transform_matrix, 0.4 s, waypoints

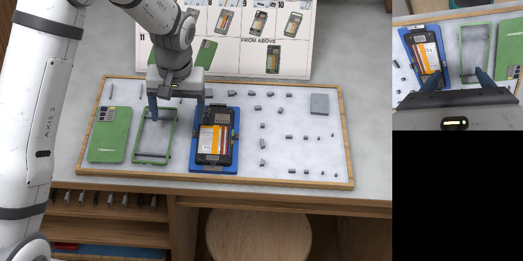R 552 -131 63, 0 -1 -100, -10 100 -1, 86. Base. Camera -281 -346 912, 68 14 -72, 19 -98 -1
matrix: -0.995 -0.096 0.004 0.552 -0.096 0.995 -0.007 -0.131 -0.003 -0.008 -1.000 0.063; gripper: 0.086
base: 0.000 0.000 0.000

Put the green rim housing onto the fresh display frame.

matrix: -0.997 -0.082 -0.002 0.525 -0.082 0.997 0.000 -0.087 0.002 0.000 -1.000 0.049
